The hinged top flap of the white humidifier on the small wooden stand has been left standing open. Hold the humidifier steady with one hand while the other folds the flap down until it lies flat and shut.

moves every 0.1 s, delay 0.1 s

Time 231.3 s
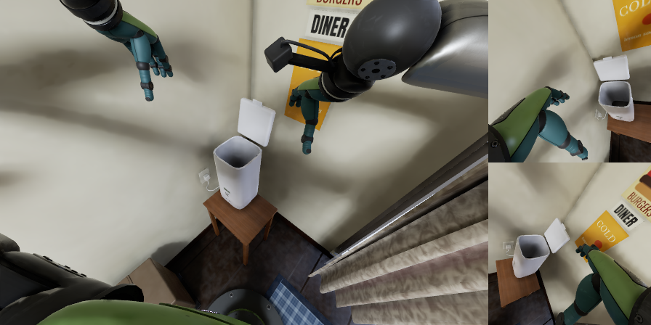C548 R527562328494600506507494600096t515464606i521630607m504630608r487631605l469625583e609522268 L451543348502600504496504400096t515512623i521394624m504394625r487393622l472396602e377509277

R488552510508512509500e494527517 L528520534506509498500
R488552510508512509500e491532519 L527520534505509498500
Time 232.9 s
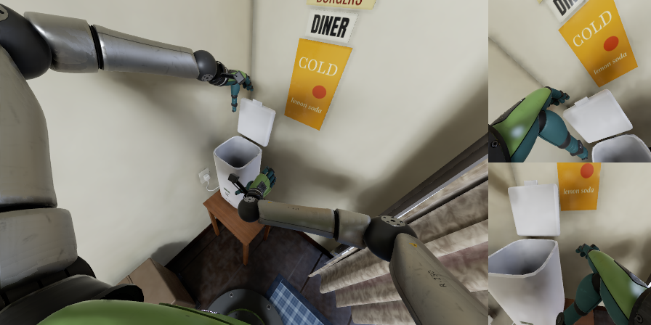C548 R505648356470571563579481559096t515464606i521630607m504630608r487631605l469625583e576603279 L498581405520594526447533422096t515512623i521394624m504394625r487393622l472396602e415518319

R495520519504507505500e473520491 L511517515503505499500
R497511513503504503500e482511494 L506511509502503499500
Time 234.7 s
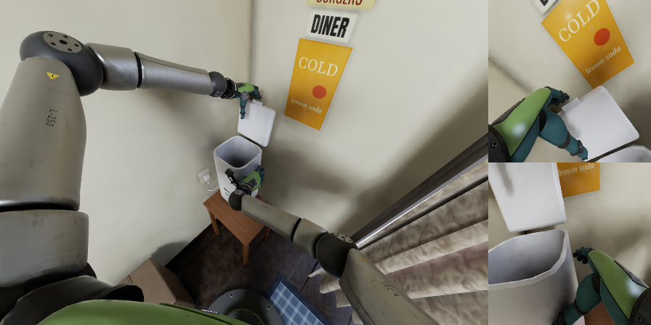C548 R500662375472564571586484548096t515472614i521619616m504618618r487618616l472616593e553613275 L506594412524593529441538429096t515512623i521394624m504394625r487393622l472396602e423528326

Rt500503502i500494503m500494503r500493504l500495504 L500505499
Rt500504502i500494503m500494503r500493503l500495504 L499504500e501500500
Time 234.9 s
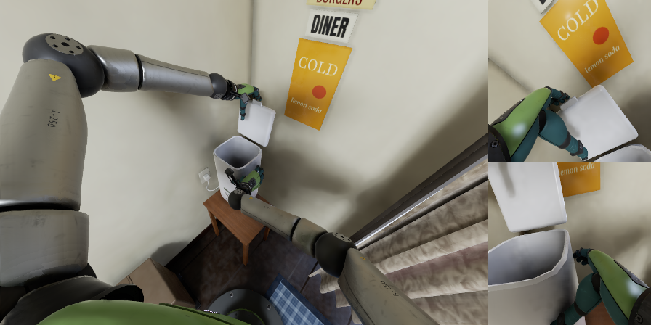C548 R500662376472564571586484548096t515474615i521617618m504615620r488614618l472612597e553613275 L506595412524593529441538429096t515512623i521394624m504394625r487393622l472396602e423528326

Rt500504503i500496503m500495503r500494503l500493505 Le502498500
Rt500505503m500496503r500495502l500492505 L500500500
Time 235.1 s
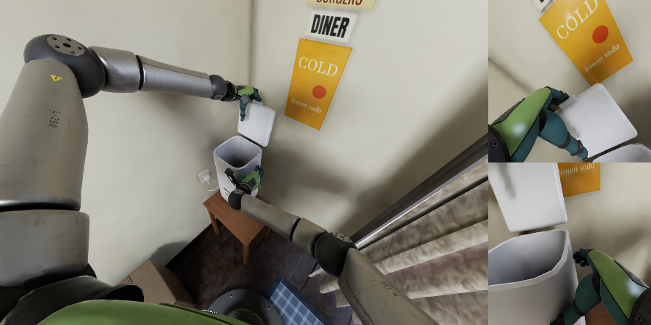C548 R500662376472564572586484548096t515477617i521613620m504610623r488609620l472607600e553613275 L506596412524593529441538429096t515512623i521394624m504394625r487393622l472396602e423528326

Ri500496502m500496502r500496501l500494504
Ri500494503m500495501r500495500
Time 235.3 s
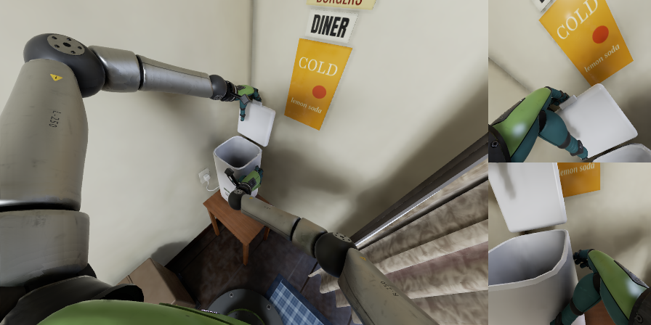C548 R500662376472564572586484548096t515479619i521612621m504608625r488606622l472602604e553613275 L506596412524593529441538429096t515512623i521394624m504394625r487393622l472396602e423528326

Rt500498499m500495501r500495500l500498501
Ri500494503r500495500l500496502
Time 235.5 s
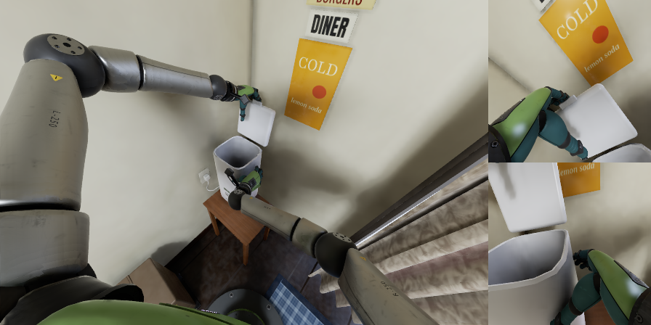C548 R500662376472564572586484548096t515480619i521611621m504606625r488603621l472601604e553613275 L506596412524593529441538429096t515512623i521394624m504394625r487393622l472396602e423528326

Ri500493503m500494500r500495500l500496502 L498501498
Ri500493503r500495500l500495502 L496501496
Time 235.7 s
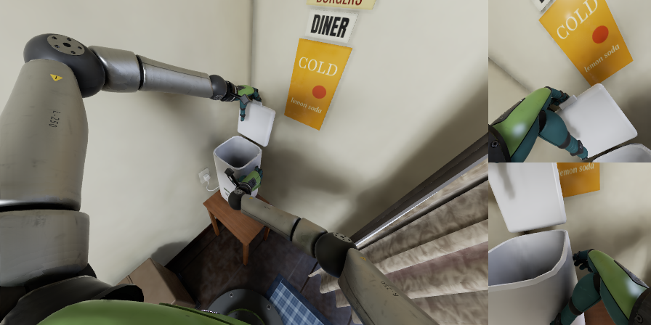C548 R500662376473564572587484547096t515477618i521610623m504602625r488599621l472597606e553613275 L505596411524593529441538429096t515512623i521394624m504394625r487393622l472396602e422529326

Rm500495500r500495500l500495502 L493500493
Ri501493503m500494500r500495500l500495502 L490499489
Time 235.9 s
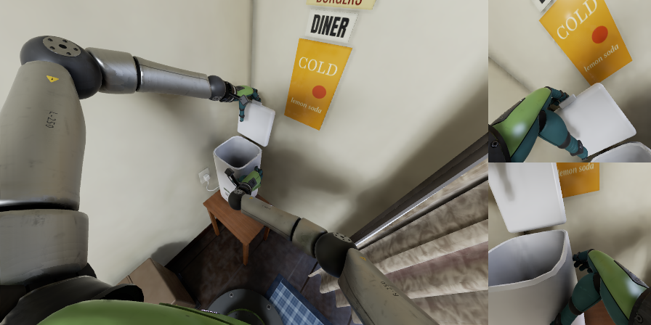C548 R500662376473564572587484547096t515477618i520609623m504599625r488597621l473594608e553613275 L505596410524593529441538429096t515512623i521393624m504394625r487393622l472396602e421529326

Ri501493502r500495500l500494501 L487498486i500502501
Rm500495500r500495500l500496500 L486498485i500503501
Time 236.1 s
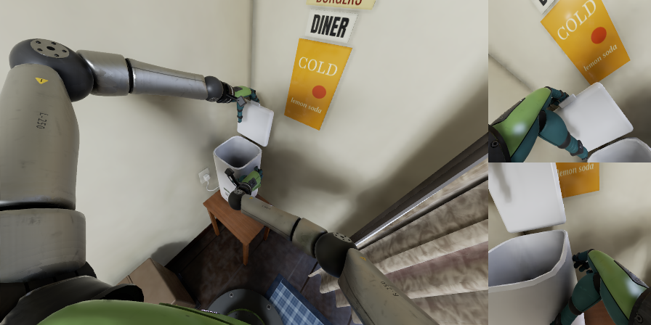C548 R501662376473564572587484547096t515477617i520608623m504596625r488594621l473590609e553613275 L502595408524593529441538429096t515512623i521392623m504394625r487393622l472396602e417530325

Rm500495500r500495500l500497500 L488498486
Ri500495502m500495500r500495500l499501499 L490499489i500503501
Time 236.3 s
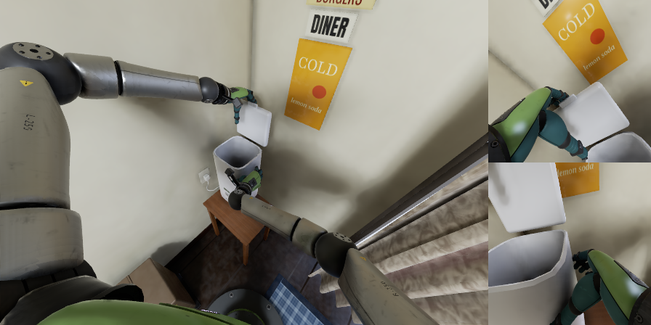C548 R501662376473564572587484547096t515477617i521608623m504593625r488591621l473584611e553613275 L499595405524593529441538429096t515512623i521393624m504394625r487393622l472396602e412531323

Ri500496502m500495500r500495500l499503498 L496497495
Rm500495500r500495500l499503498 L502495502
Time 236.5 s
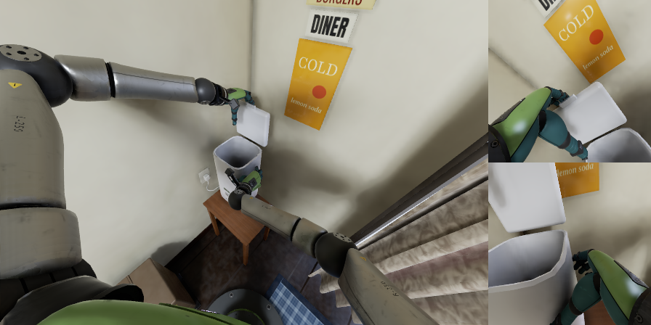C548 R501662376473564572587484547096t515477617i520608623m504592625r488587621l473582611e553613275 L497594403524593529441538429096t515512623i521394624m504394625r487393622l472396602e409531321

Ri501494502r500495500l499507498 L508498509
Rm500495500r500495500l499508498 L511502513i500499500
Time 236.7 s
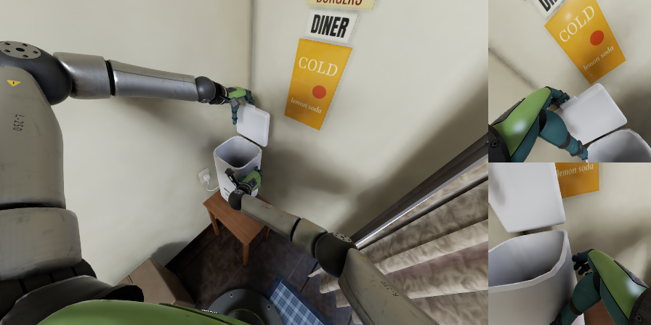C548 R501662376473564572587484547096t515477617i520607624m503591625r488585621l473582611e553613275 L498593404524593529441538429096t515512623i521395625m504394625r487393622l472396602e409530322

Rm501495500r500495500 L511507512
Rr500495500 L508508509
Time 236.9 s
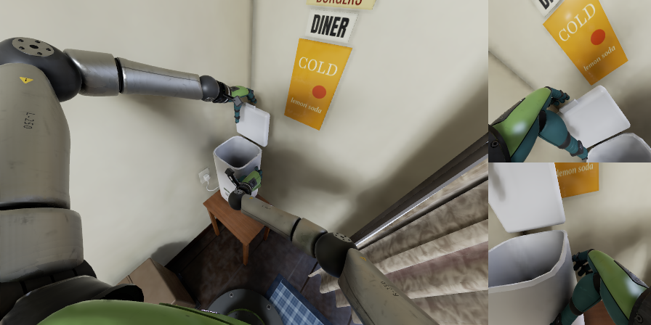C548 R501662376473564572587484547096t515477617i521607624m503590625r488581621l473587610e553613275 L501594406524593529441538429096t515512623i521395624m504394625r487393622l472396602e413529323

Rm501495500r500495500 L503506505
Rr500495500
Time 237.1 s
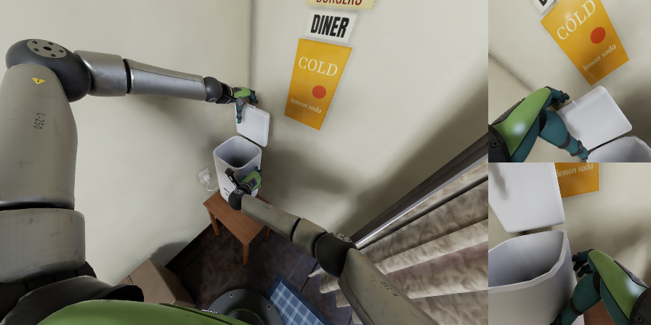C548 R501662376473564572587484547096t515477617i521606624m504589625r488578621l472590609e553613275 L502596408524593529441537429096t515512623i521395624m504394625r487393622l472396602e416530324

Rm500495500r500495500
Ri500501500r500495500
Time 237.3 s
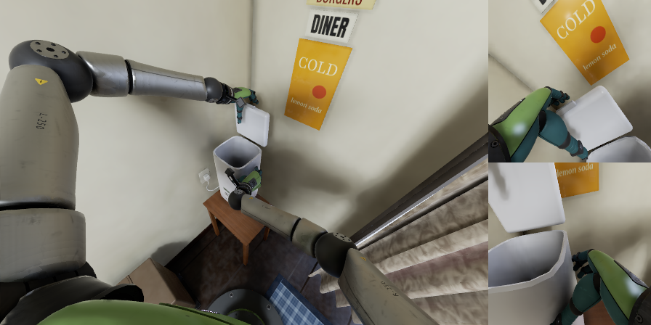C548 R501662376473564572587484547096t515476617i521606624m504589625r488575621l472590609e553613275 L503596408524593529441538429096t515512623i521395624m504394625r487393622l472396602e417530325

Rm500495500r500495500 L500501499499501500500
Rm501495500r500495500 L498505497497501502500
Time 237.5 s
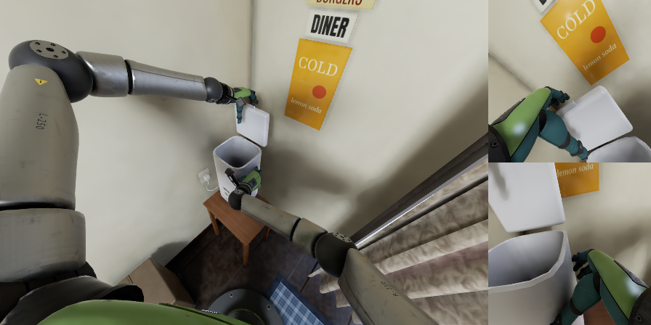C548 R501662376473564572587484547096t515477617i521607624m503588625r488572621l472590609e553613275 L502596408524593529441537429096t515512623i521395624m504394625r487393622l472396602e417530325

R498500501r500495500 L495507496496500503500
Rr500495500 L491505492497500503500e497493496
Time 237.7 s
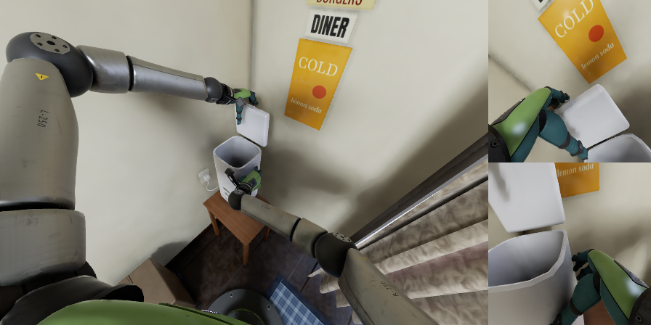C548 R501662376473564572587484547096t515477617i521608623m503588625r488569621l472590609e553613275 L502598407522594526439534428096t515512623i521395624m504394625r487393622l472396602e419528324

Rm501495500r500495500 L487501487
Rr500495500 L483500482498500502500
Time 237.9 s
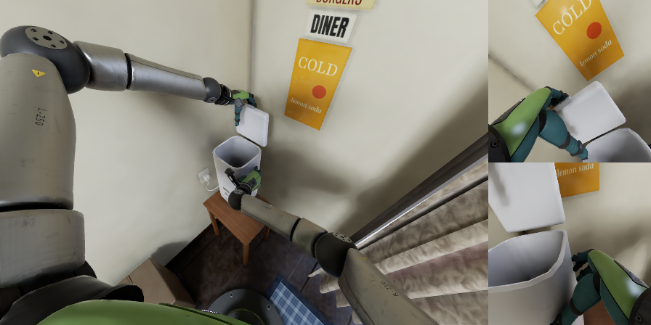C548 R501662376473564572587484547096t515477617i521607624m503588625r488565621l472590609e553613275 L499598404521595525439532428096t515512623i521394624m504394625r487393622l472396602e416526323

Rr500495500 L481501478497501503500
R498500501t500505502i500497501m501499500r500528500l500503499 L477504474495501503500
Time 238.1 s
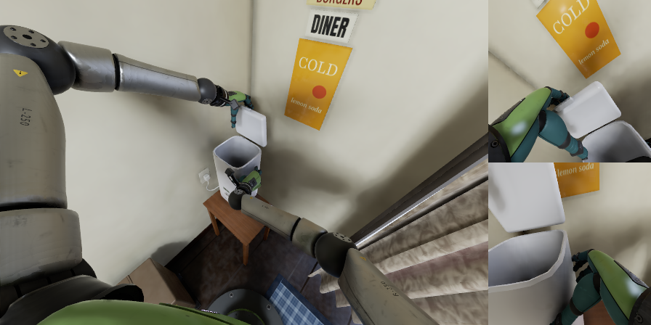C548 R501662376473564572587484547096t515477617i521607624m503588626r488563621l472590609e553613275 L496598401519595523438530427096t515512623i521394624m504394625r487393622l472396602e414525322

Rt500506502i500496501m500499499 L473509471495500504500
L474514470495501504500
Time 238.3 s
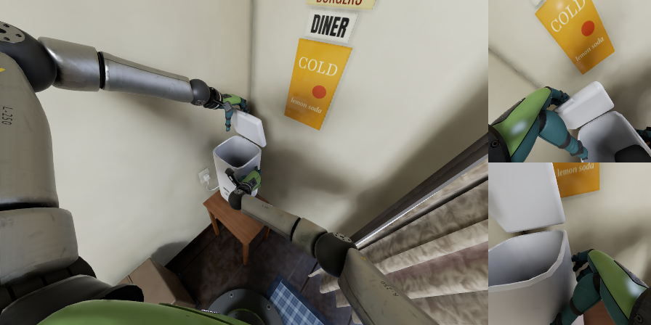C548 R501662376473564572587484547096t515479618i521606624m504588626r488576623l472592608e553613275 L490599395517596520437526427096t515512623i521394624m504394625r487393622l472396602e410523319

R499500501r500508499 L476517472494501504500
Rm501498500 L478521475494501505500
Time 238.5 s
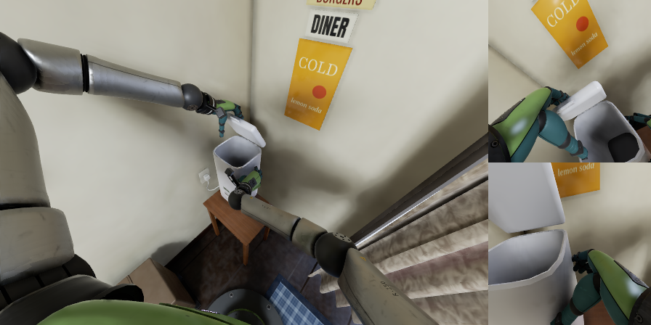C548 R500662376473564572587484547096t515480619i521606624m503588625r488591622l472593608e553613275 L484603389514598516436522426096t515512623i521394624m504393625r487393622l472396602e404523316

L480525478495501505500
R500500501 L483528481495501504500
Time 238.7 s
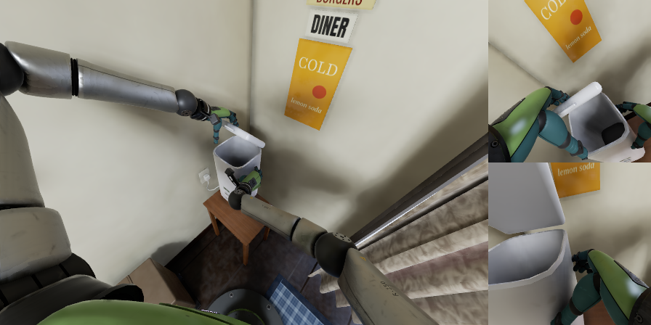C548 R500662376473564572587484547096t515481619i521606624m503588625r488591622l472593608e553613275 L480607383511599513435517426096t515512623i521394624m504393625r487393622l472396602e401523314

L485530483494500504500
L488530486495500505500
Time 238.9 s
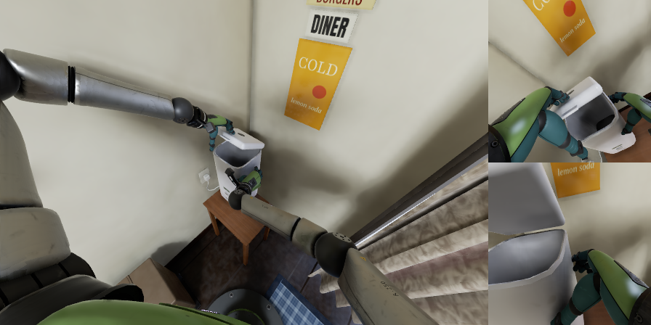C548 R501662376473564572587484547096t515481619i521606624m504588625r488591622l472593608e553613275 L476613379508599509434512426096t515512623i521395624m504393625r487393622l472396602e398524313

L489530487495501505500m500501500
R500500501 L492524491496501503500
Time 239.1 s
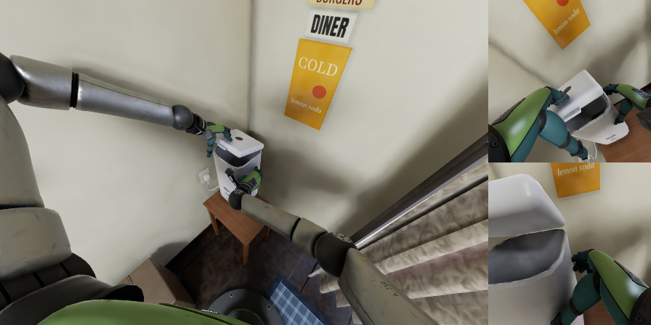C548 R501662376473564572587484547096t515481619i521606624m504588625r488591622l472593608e553613275 L473622375504600504433506426096t515512623i521395624m504393625r487393622l472396602e398527314

L495517495497500502500
R500500501 L497513497498500502500
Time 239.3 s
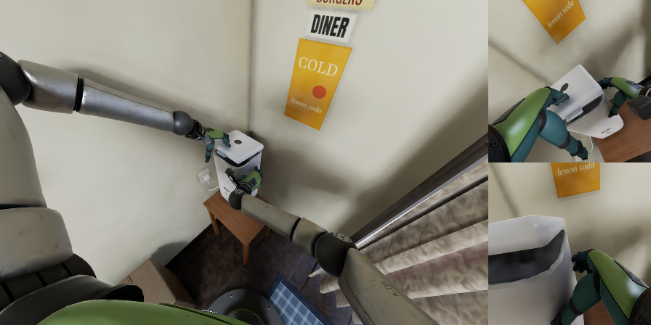C548 R501662376472564572587484548096t515481619i521606624m504588625r488591622l472593608e553613275 L472625374503600502433504426096t515512623i521395624m504393625r487393622l472396602e398527314

L498510498
L499508499499500501500
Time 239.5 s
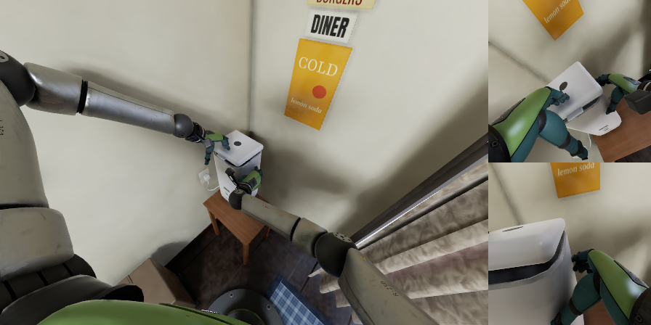C548 R501662376472564572587484548096t515481619i521606624m504588625r488591622l472593608e553613275 L471627374501600501433502426096t515512623i521395624m504393625r487393622l472396602e399528315

R500500501 L499507499499500501500
L499506499m500501501
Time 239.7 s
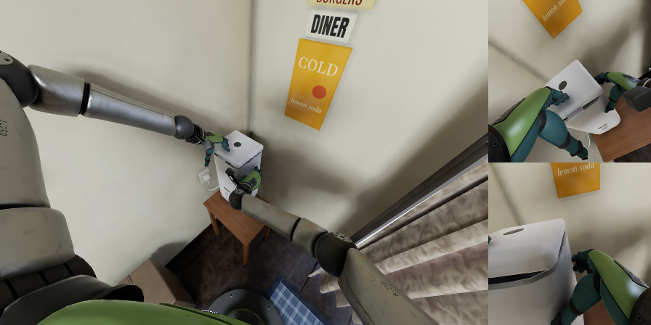C548 R501662376472564572587484548096t515481619i521606624m504588625r488591622l472593608e553613276 L471629374501600501433501426096t515512623i521395624m504394625r487393622l472396602e399529316

L499505499
R500500501
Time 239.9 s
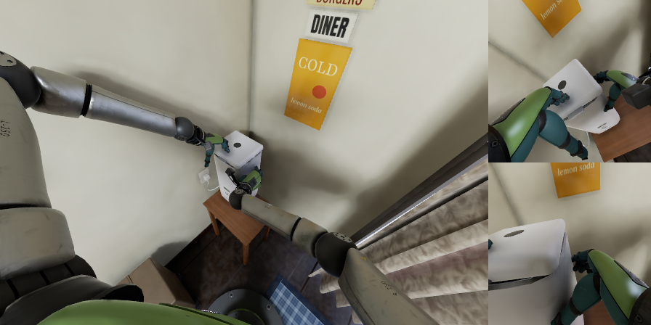C548 R501662376472564572587484548096t515481619i521606624m504588625r488591622l472593608e553613276 L471630373501600501433501426096t515512623i521395624m504394625r487393622l472396602e399530316

R500500502 L499501500
L499495500
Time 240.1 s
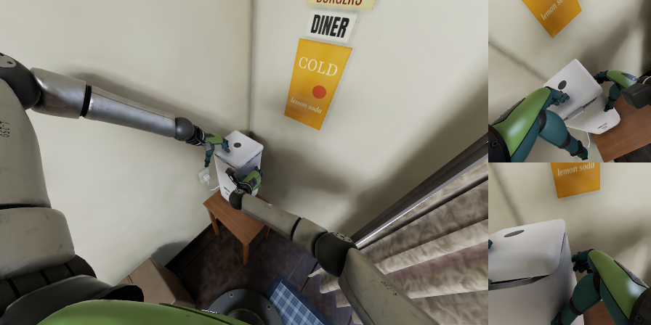C548 R501662376472564572587484548096t515481619i521606624m504588625r488591622l472593608e553613276 L471630373501600501433501426096t515512623i521395624m504393625r487393622l472396602e399530316

L500486500
L501474500
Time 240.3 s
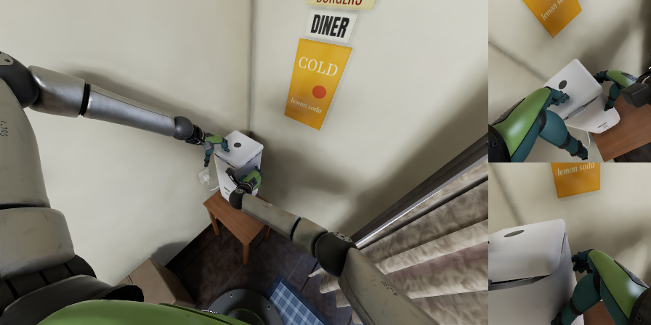C548 R501662376472564571587484548096t514481619i521606624m504588625r488591622l472593608e553613276 L470627373501600501433501426096t515512623i521395624m504394626r487393622l472396602e399528315

L501472499m500499500
L500482500499500500500m500499499
